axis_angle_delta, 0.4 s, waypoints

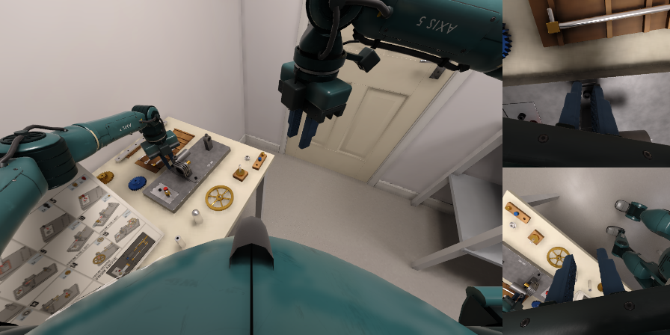R 395 -93 343, -1 1 -100, -88 -47 1, 28. L 585 307 41, -6 -6 -100, 66 -75 1, 14. Base. Head 0 50. Camera 106 0 592, 64 0 -77, 0 -100 0

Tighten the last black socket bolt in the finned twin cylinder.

right position: 0.0 0.0 0.0; rotation: 0.04 1.00 -0.06 0.1
left position: -0.4 0.3 0.0; rotation: 0.00 0.02 1.00 55.5; gripper: 1.3
